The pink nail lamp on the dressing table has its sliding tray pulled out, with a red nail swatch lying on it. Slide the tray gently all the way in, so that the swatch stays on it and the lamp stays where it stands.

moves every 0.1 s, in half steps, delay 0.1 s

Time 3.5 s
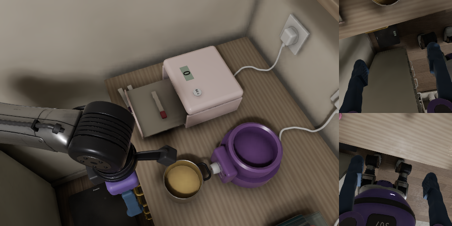C561 R532623196500600500538500407100e545579118 L476628285500600500538500407100e397585295

hold
L498502506501500498500
L494508515502500497500
L488516531503500492500
L483522547504500488500
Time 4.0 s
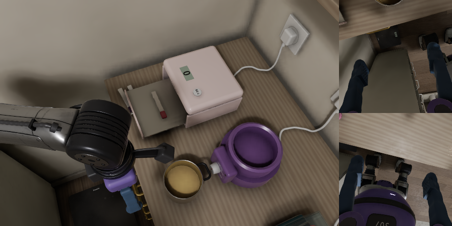C561 R532623196500600500538500407100e545579118 L475629287502600501538500407100e396586295

L479528564506500485500
L473534575508500481500
L472538581510500480500
L470538582510500480500
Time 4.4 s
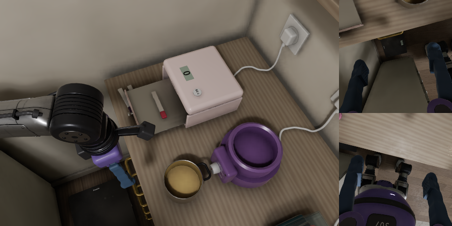C561 R532623196500600500538500407100e545579118 L470636301514599506538500407100e385592291

L472538581510500480500e454530472
L472536581508500479500e458528472
L472536581508500479500e464524474
L470536582510500480500e474522479
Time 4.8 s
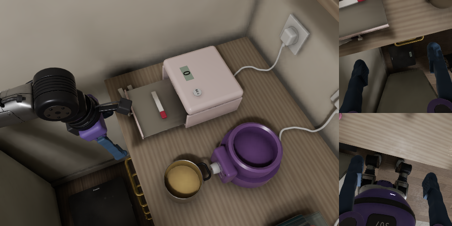C561 R532623196500600500538500407100e545580118 L464644319530595511537499407100e374598285

L475534576508500481500
L476530567507498483500
L481522550507498487500
L487514532506500492500
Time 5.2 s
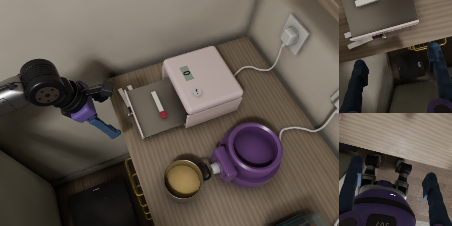C561 R532623196500600500538500407100e545579118 L458652335542589516538499407100e369601281

L496506516504500495500
L500502507
hold
hold
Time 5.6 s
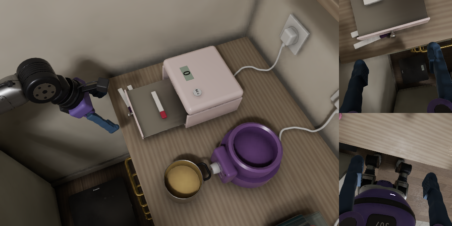C561 R532623196500600500538500407100e545579118 L457653339544588518538500407100e368602280

L501502498500500500460
L506510502500500500460
L515520506500500500460
L525532510500500500460
L531542512500500500463
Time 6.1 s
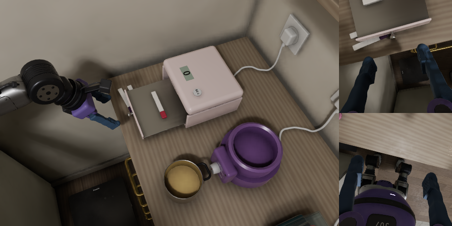C561 R532623196500600500538500407100e545579118 L459655339545588518538500407060e370601281

L532542513
L529538514500498500500
L522530511
L517522507
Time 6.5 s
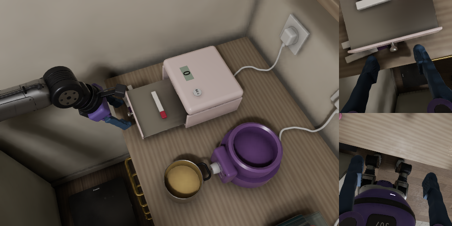C561 R532623196500600500538500407100e545579118 L465664342544588518538500407060e377597287

L510516503e516482512
L506510502
hold
hold
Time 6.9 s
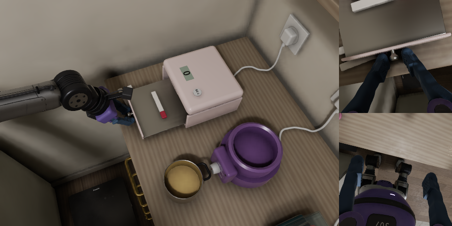C561 R532623196500600500538500407100e545580118 L468668343544588518538500408023e382594289

hold
hold
L502500501500500500488
hold
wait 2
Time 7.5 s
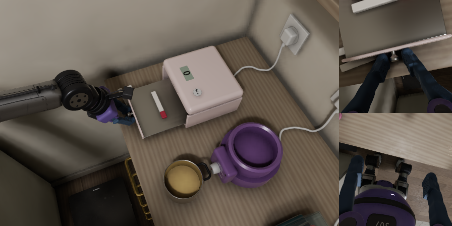C561 R532623196500600500538500407100e545579118 L468668343544588518538500408018e382593289

hold
hold
L501498498
L501494498
L508492499
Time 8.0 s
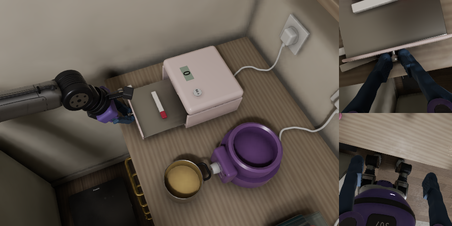C561 R532623196500600500538500407100e545579118 L468668343544588518538500408013e382594289

L520494500
L529498504
L534500507
L533498506
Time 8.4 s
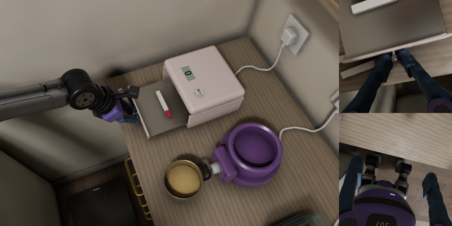C561 R532623196500600500538500407100e545579118 L473667344544588518538500408013e385593291

L528498505
L518500506
L510504503
L504506501
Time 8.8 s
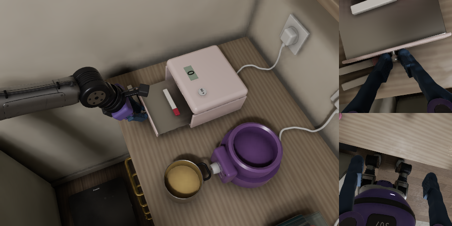C561 R532623196500600500538500407100e545579118 L478667345544588518538500408013e391591293

L500506500
L497504500
hold
hold
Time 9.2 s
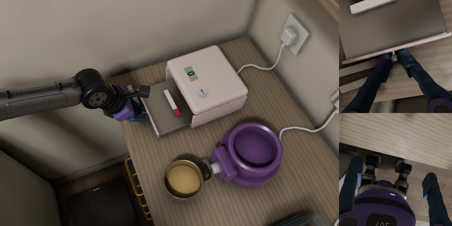C561 R532623196500600500538500407100e545579118 L478669345544588518538500408013e391591293

L498500499
hold
L496500499
L494498498
L491498499
L489498502
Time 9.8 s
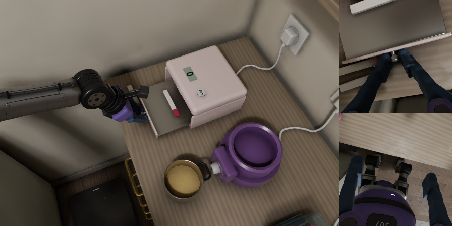C561 R532623196500600500538500407100e545579118 L477669345544588518538500408013e391591293

L486498505
L486498505
L490500503
hold
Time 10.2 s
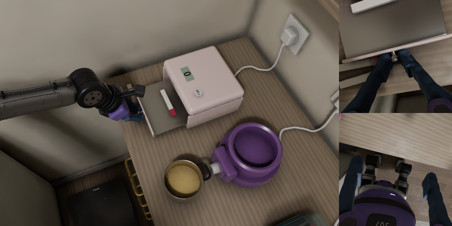C561 R532623196500600500538500407100e545579118 L475669345544588518538500408013e389591293

hold
hold
L499498502500500500508
hold
hold
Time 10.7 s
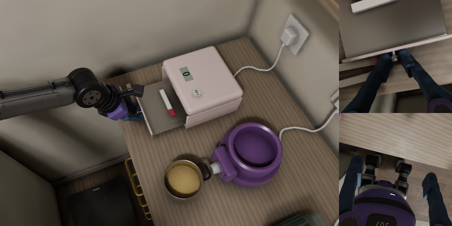C561 R532623196500600500538500407100e545579118 L474669346544588518538500408013e389591292

hold
hold
hold
L498494499501500498500
L498482499504498498500
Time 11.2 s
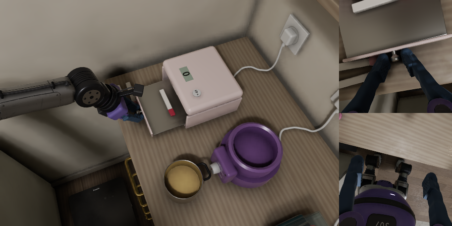C561 R532623196500600500538500407100e545579118 L474669346544588518538500408021e389591292

L501468498507496493500
L507458500511496491500
L526458502514496488500
L551468505515494486500
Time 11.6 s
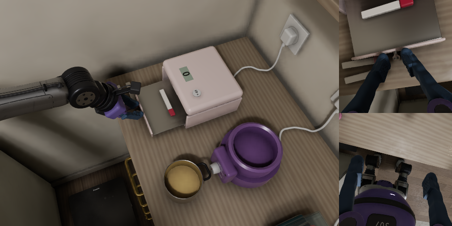C561 R532623196500600500538500407100e545579118 L475663346548585524540503409021e384592290

L561480504517492487500
L552486503513494489500
L532490501507498493500
L512496501
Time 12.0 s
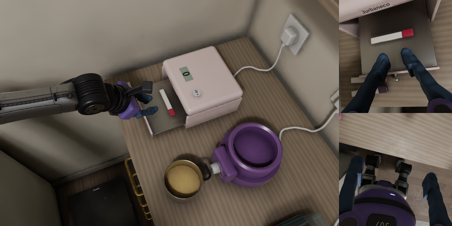C561 R532623196500600500538500407100e545579118 L486657347554577535545509411021e388591292

L503500500501500498500
L500500500
hold
L510504507504498498540
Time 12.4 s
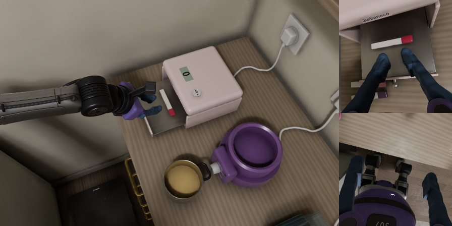C561 R532623196500600500538500407100e545579118 L487657347555575537546510412021e389591292

L527510517510496493540
L539516521514494488540
L540520519515492486540
L534520515511494488540
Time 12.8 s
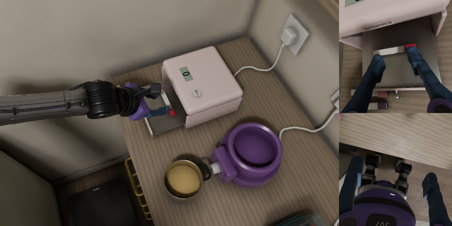C561 R532623196500600500538500407100e545579118 L492659350557570543549513414053e393590294

L524518508505498494539
L514520505
L508522503
L502528504
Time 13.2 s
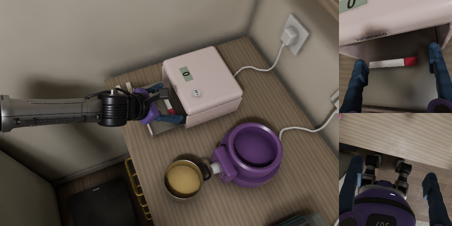C561 R532623196500600500538500407100e545579118 L498663352560564547551514415100e400591296

L499538502
L501546506
L505550506
L513552509
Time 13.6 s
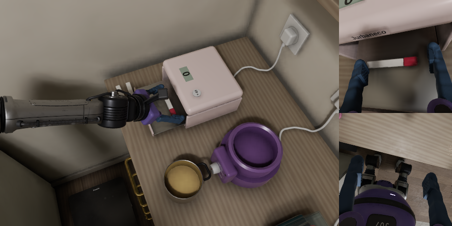C561 R531623196500600501538500407100e545579118 L499664352563562547552511415099e402591296

L521552512
L524554515
L527552514
L527552514
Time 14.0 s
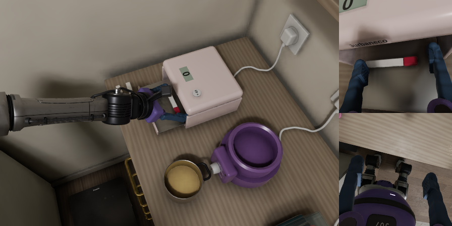C561 R531623195500600501538500407100e545580118 L503665354565561545552507415099e407591297

L527552514
L522552514
L516552512
L511540508
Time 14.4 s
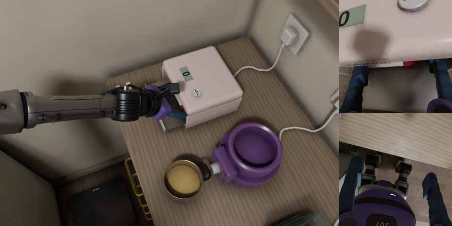C561 R531623195500600501538500407100e545580118 L507665356565561545552507415099e413591297

L505516504
L498498503e487508498
L488488503e477506498
L475484497
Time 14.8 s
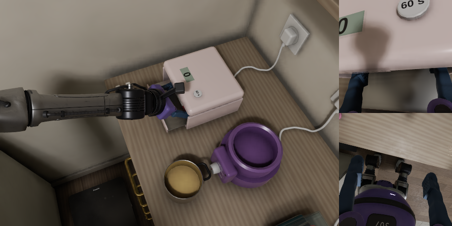C561 R532623196500600500538500407100e545580118 L509664355562564545552510415100e412590297

L467484488
L462494485
L463502486
L473506490
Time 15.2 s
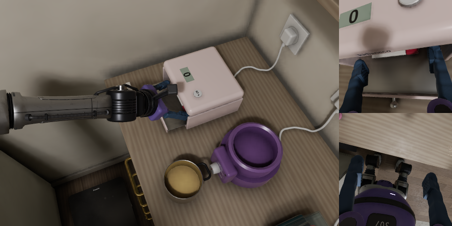C561 R532623196500600500538500407100e545580118 L502662353560564547552514415100e404591296

hold
L500502497500500500500
hold
L500500500
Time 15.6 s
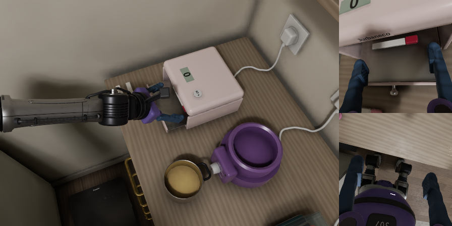C561 R532623196500600500538500407100e545580118 L498662352560564548552515416100e400591296

L502508501
L504520498500498500500
L504530495
L500538497
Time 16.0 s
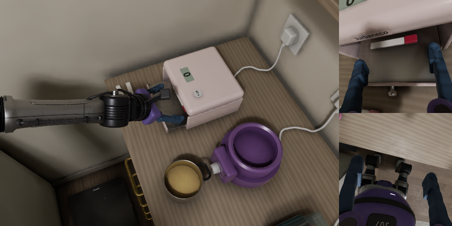C561 R532623196500600500538500407100e545580118 L499664352560564548552514416099e401591296

L499546502
L503548502
L508550506
L514552508
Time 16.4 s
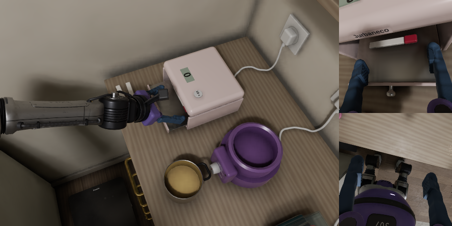C561 R531623196500600501538500407100e545580118 L499664352563562547553510416099e402592296

L516554509
L519554508
L519552508
L519552508
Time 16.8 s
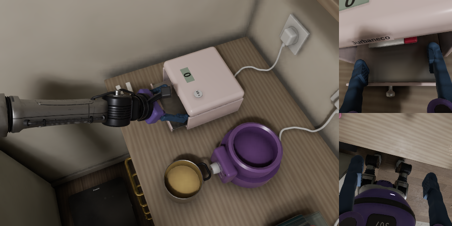C561 R531623195500600501538500407100e545580118 L502665353564562546553507416099e405592297

L512552514
L508552513
L503538512
L496516512
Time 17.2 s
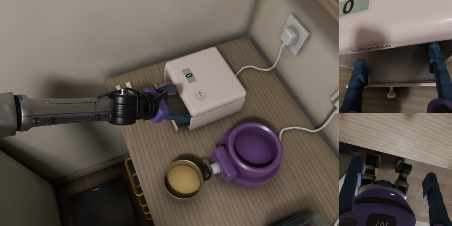C561 R531623195500600501538500407100e545580118 L505665353565562545553507415100e409592297

L490498510
L485488507
L480486500
L481490492
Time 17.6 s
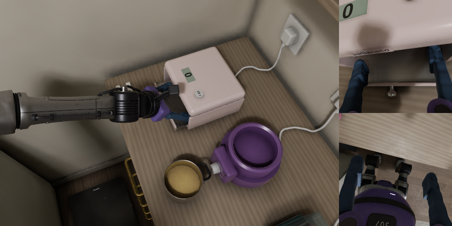C561 R532623196500600500538500407100e545580118 L504664354560565547552512416100e407591297

L485498489
hold
hold
hold
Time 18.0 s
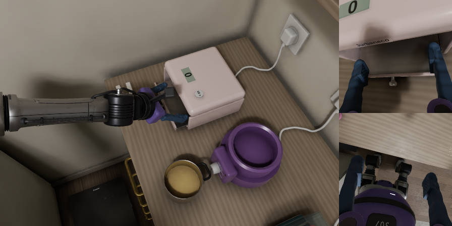C561 R532623196500600500538500407100e545580118 L501662352560564548552514416100e403591296

L503514500
L504528501
L505540504e526504504
L502558504
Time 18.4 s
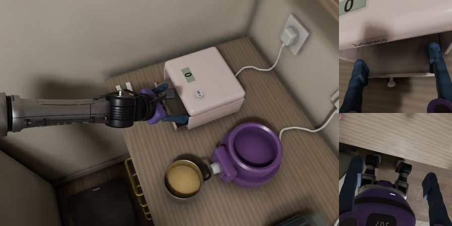C561 R532623196500600500538500407100e545580118 L502664352560564548553514416099e404591297

L502562504
L505562506
L511560508
L517560510
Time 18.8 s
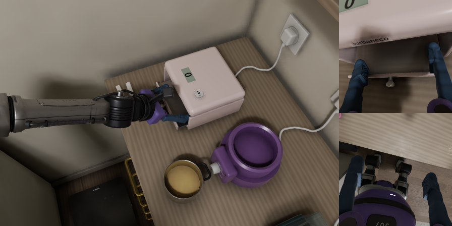C561 R531623195500600501538501407100e545579118 L503664353564561546553509416099e407591297

L521560512
L519558511
L516558509
L514558508
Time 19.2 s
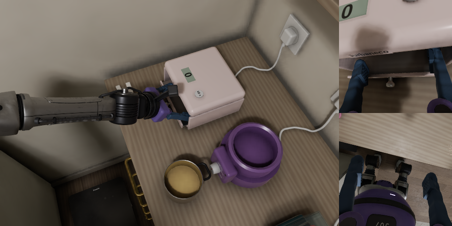C561 R531623195500600501538501407100e545579118 L506665354564561546553508415099e411591297

L510558507
hold
hold
hold
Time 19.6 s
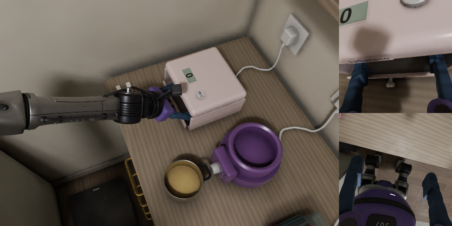C561 R531623195500600501538500407100e545579118 L508665354565561545553507415099e413591297

L499558509
hold
hold
L500558510
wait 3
L499532504
L500512500509494519500
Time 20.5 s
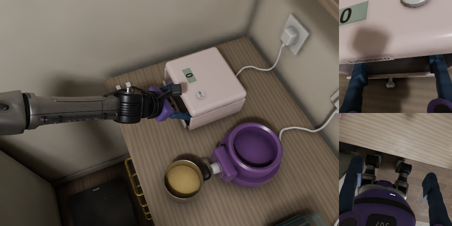C561 R531623195500600501538500407100e545579118 L508665354565562545553507415099e413591297

L499506502
L498506506
L495508511
L492510514
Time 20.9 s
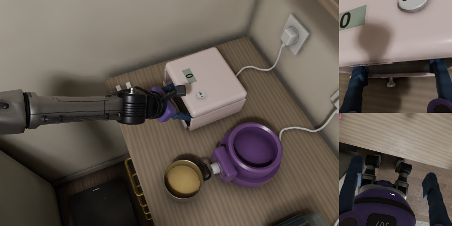C561 R532623196500600500538500407100e545579118 L509664354560564547554511416100e412590297

L491510513
L492510511
L489502509
L486494505
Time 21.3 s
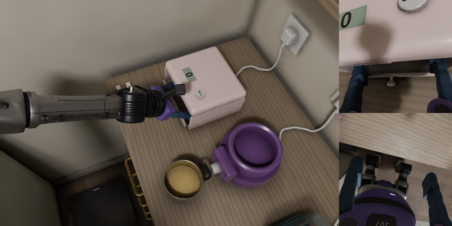C561 R532623196500600500538500407100e545579118 L508664355560564548554512417100e412590297

L486486499
L481478492
L469472485502500501500
L458468482
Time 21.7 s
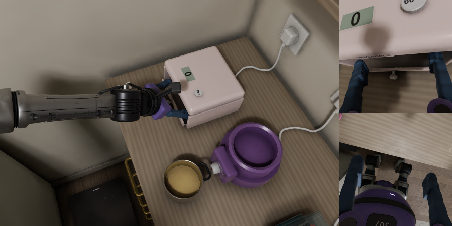C561 R532623196500600500538500407100e545579118 L504660354559565549554514417100e407590297

L446464479
L438458473
L435454470
L435454470
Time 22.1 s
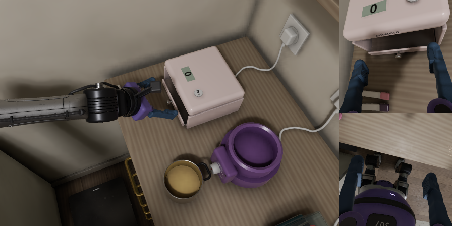C561 R532623196500600500538500407100e545579118 L491651349558564549554515417100e391591293

L446464476
L462476485
L481488492
hold
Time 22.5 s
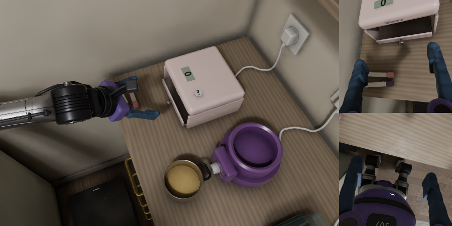C561 R532623196500600500538500407100e545579118 L481644344558564549554515417100e377593287

hold
L500502503
hold
hold
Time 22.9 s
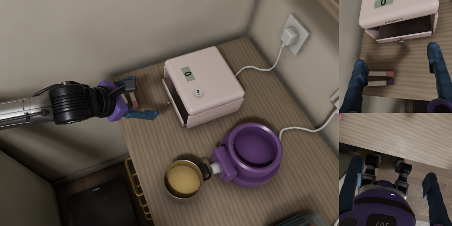C561 R532623196500600500538500407100e545579118 L481644344559565549554514417100e376593286

hold
hold
hold
hold
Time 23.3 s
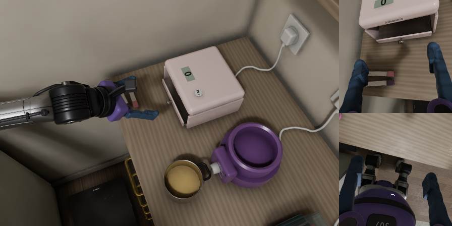C561 R532623196500600500538500407100e545579118 L481644344559565549554514417100e376593286

hold
hold
hold
hold
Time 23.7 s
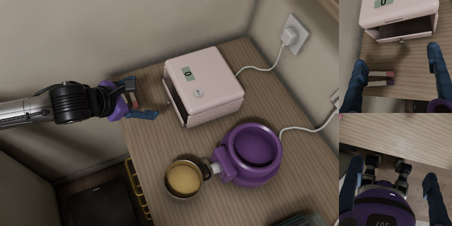C561 R532623196500600500538500407100e545579118 L481644344559565549554514417100e376593286

done
